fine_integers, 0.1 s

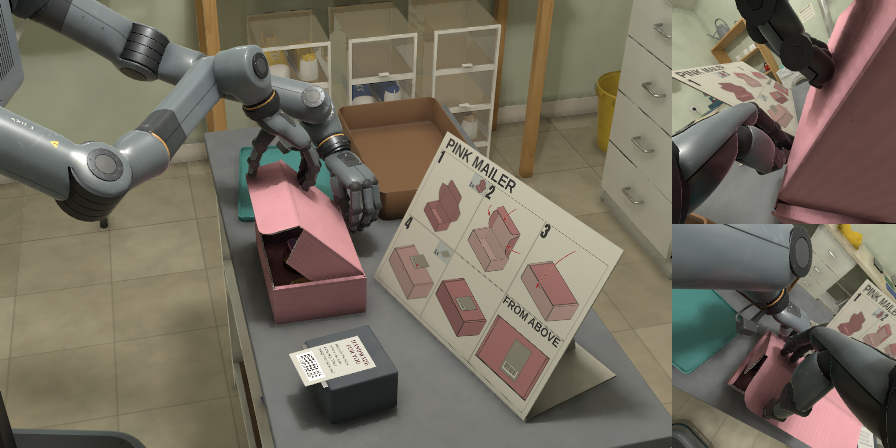R 547 137 186, -25 -8 -97, 94 23 -26, 75, tips 17 1 124, 28 92 125, 6 93 124, -17 93 121. L 681 150 70, 9 -35 -93, -65 69 -32, 0, tips 16 -43 122, 24 -53 125, 6 -52 125, -13 -52 121. Base. Camera 719 -1290 1044, -4 83 -56, 100 4 -1
54675,13699,18625,-18303,-23467,3211,7524,1669,68,12363,2772,9229,12487,560,9254,12426,-1667,9250,12124,68087,14984,6991,10850,-28482,5623,0,1557,-4300,12199,2401,-5313,12512,560,-5200,12483,-1298,-5154,12073,0,0,0

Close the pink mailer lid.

54230,13515,17877,-18706,-23965,2208,7501,1681,76,12366,2750,9237,12488,560,9231,12434,-1628,9210,12112,68081,14984,7001,10849,-28477,5630,0,1626,-4418,12218,2402,-5213,12481,560,-5152,12512,-1348,-5206,12068,7,0,-2
